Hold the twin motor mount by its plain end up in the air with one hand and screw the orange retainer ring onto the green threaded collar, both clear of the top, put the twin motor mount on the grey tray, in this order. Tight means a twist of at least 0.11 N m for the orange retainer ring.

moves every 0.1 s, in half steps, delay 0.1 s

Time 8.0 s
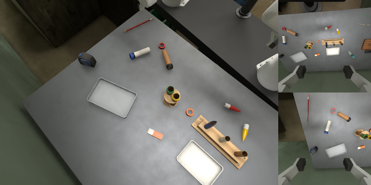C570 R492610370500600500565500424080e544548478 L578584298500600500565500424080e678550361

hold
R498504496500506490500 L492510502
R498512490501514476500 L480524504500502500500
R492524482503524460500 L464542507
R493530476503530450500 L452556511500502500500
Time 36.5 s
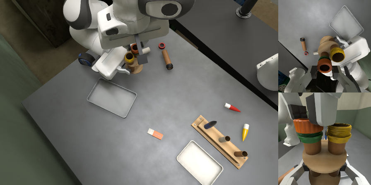C570 R495642328583500444444501417058e506573439 L495623333500600500401500485031e615566325

L498502498500604500500
L500502498500604500500
L500500498500604500500
L500500498500604500500e497514476
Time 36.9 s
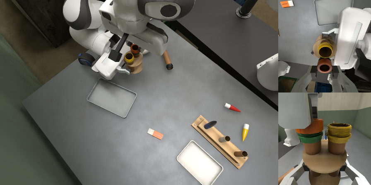C570 R494642328583500444444501417058e506573439 L495623333500600500421500561031e615568322

L498502500500604498500
L498502498500604498500
L500500500500604500500
L500500498500604500500
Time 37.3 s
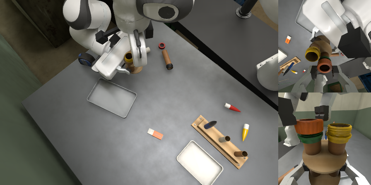C570 R494642328583500444444500417058e506573439 L495623333500600500491500600031e614571317

L500502500500604500500
R500500500 L498502500500598500500
L498500500500560498500
L498500500
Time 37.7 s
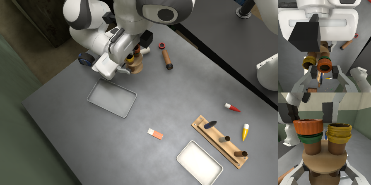C570 R495642328583500444444500417058e506573439 L495623333500600500561500579031e613573313

L500502502500502500500
hold
L500500500
L498500500500498500510
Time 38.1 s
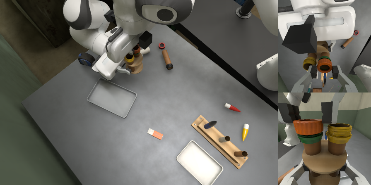C570 R495642328583500444444500417058e506573439 L495623333500600500564500577031e613574312

L498500500500498500507
hold
hold
hold
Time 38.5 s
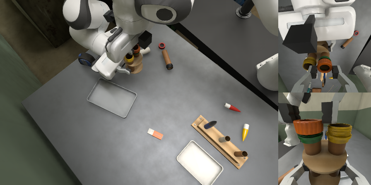C570 R494642328583500444444500417058e506573439 L495623333500600500563500578032e613574313

hold
L500500502500494500500
L502500500500456500500
L502500500500414500500e504490510
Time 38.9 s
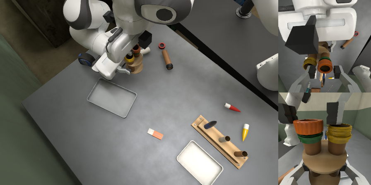C570 R495642328583500444444500417058e506573439 L495623333500600500558500581038e613574313

L500498500500396500500
L498498500500394500500
L500498500500396502500
L500500502500396502500
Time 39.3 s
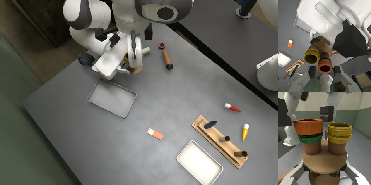C570 R495642328583500444444500417058e506573439 L495623333500600500483500599038e613571316

L500500500500396500500
L500498500500396500500
L500498500500396500500
L500500500500396500500
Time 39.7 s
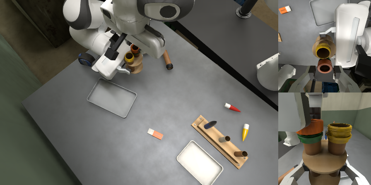C570 R495642328583500444444500417058e506573439 L495623333500600500417500555038e614568321

L500500500500396500500e502494512
L502498500498396500500e504494512
L500500500498396500500
L498500502500398500500
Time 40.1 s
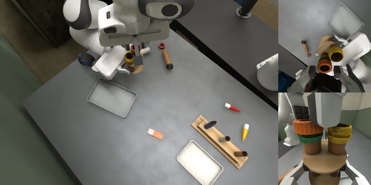C570 R495642328583500444444500417058e506573439 L495623333500600500403500477038e615567324

L500500500500398502500
L500500498500396500500
L500500502500396500500
L500500500500396500500
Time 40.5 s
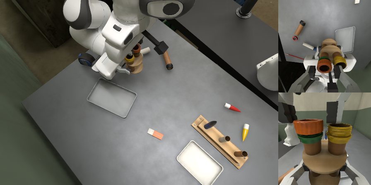C570 R495642328583500444444500417058e506573439 L495623333500600500450500414038e615565328

L502500500500396500500
L500500500500396500500
L500500500500396500500
L500500500500396500500
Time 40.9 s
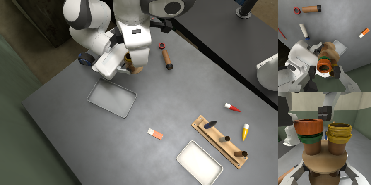C570 R495642328583500444444500417058e506573439 L495623333500600500528501404038e615564331

L500500500500396498500
L500498500500398498500
L500500500498398500500
L500500500500404500500
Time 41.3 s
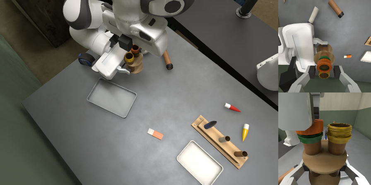C570 R495642328583500444444500417058e506573439 L495623333500600500589500454038e615564334

L500500502500440500500
hold
hold
L500500500500502500495
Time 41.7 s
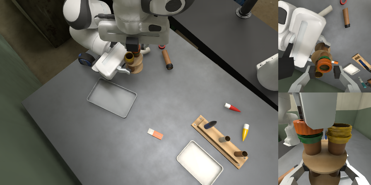C570 R495642328583500444444500417058e506573439 L495623333500600500600500490038e615563335

hold
hold
hold
L500500500500500500495
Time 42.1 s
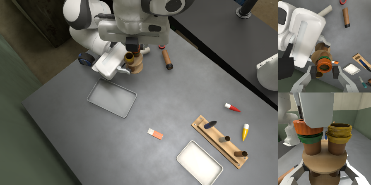C570 R495642328583500444444500417058e506573439 L495623333500600500599500490033e615563335

hold
L500500500500508500500
L500500500500546500500e500502488
L500500500500586500495
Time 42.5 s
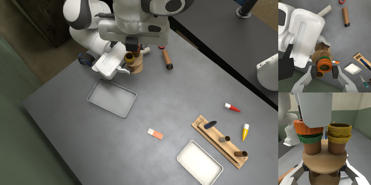C570 R495642328583500444444500417058e506573439 L495622333500600500598500483031e615563335

L500502500500604500500
L500500500500604500500
L500500500500604500500
L500500500500604500500
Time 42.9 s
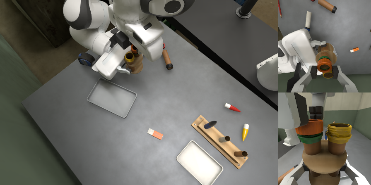C570 R495642328583500444444500417058e506573439 L495623333500600500557500418031e615564332

L500500500500604500500
L500502500500604500500
L500502498500604500500
L500500500500604500500
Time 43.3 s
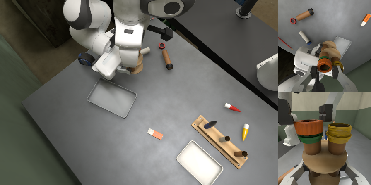C570 R495642328583500444444500417058e506573439 L495623333500600500479500402031e615564330

L500500500500604500500e498506480
L500502500500604500500
L500502498500604500500
L500500498500604500500
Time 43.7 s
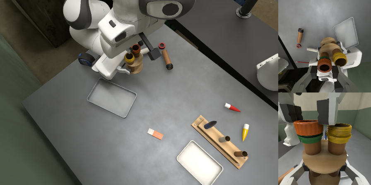C570 R495642328583500444444500417058e506573439 L495623333500600500414500448031e615566327

L500500498500604500500
L500502498500604500500
L500502500500604500500
L500500500500604500500
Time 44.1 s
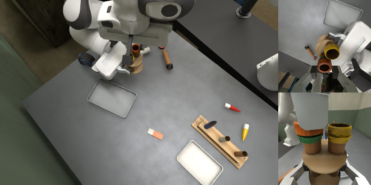C570 R495642328583500444444500417058e506573439 L495623333500600500404500527031e615567323

L500500498500604500500e497512476
L500502498500604500500
L500502498500604500500
L500502500500604498500
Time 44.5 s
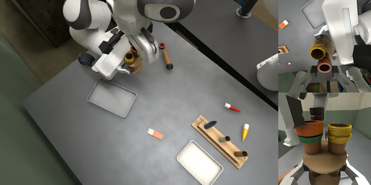C570 R495642328583500444444500417058e506573439 L495623333500600500454500589031e614569319

L500500500500604498500
L498502498500604500500
L500500500500604500500
L500500500500598500500
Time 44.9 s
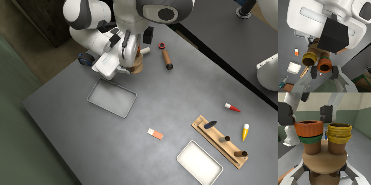C570 R495642328583500444444500417058e506573439 L495623333500600500533500595031e614572315

L500500500500560500500
hold
hold
hold
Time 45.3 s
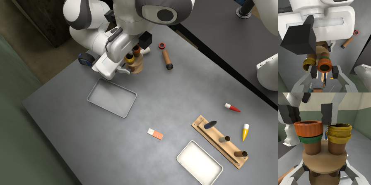C570 R495642328583500444444500417058e506573439 L495623333500600500564500577031e613574312

L498500500500500500510
L498500500500500500507
hold
hold
L500500502500494500500
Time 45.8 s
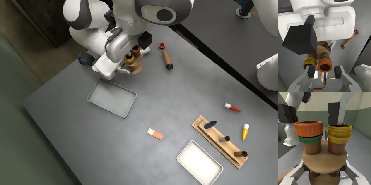C570 R495642328583500444444500417058e506573439 L495623333500600500564500577041e613574313

L500500500500456500500e502496502
L502498500500414500500e504490510
L502498500500396500500
L500498502500394500500
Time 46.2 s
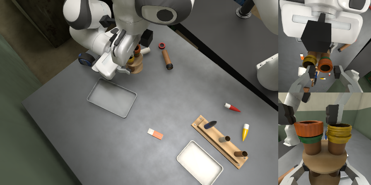C570 R495642328583500444444500417058e506573439 L495623333500600500535500594038e613573314

L500500500500396500500
L500500498500396500500
L500502500498396500500
L500506500498396500500
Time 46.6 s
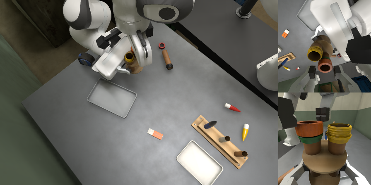C570 R495642328583500444444500417058e506573439 L495623333500600500456500590038e614570318

L500506502500396502500
L500506500500396502500
L500506500500396500500
L500506500500404500493e500496508
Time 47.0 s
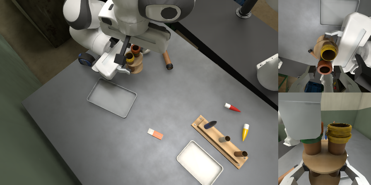C570 R495642328583500444444500417058e506573439 L495624333500600500404500529038e615567323

L500502500500442500500
L500502500500482500500
hold
L500500500500500500493
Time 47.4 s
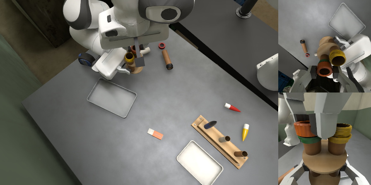C570 R495642328583500444444500417058e506573439 L495625333500600500402500483032e615567324

hold
L500500500500508500500
L500502500500544500500
L500502500500580500500
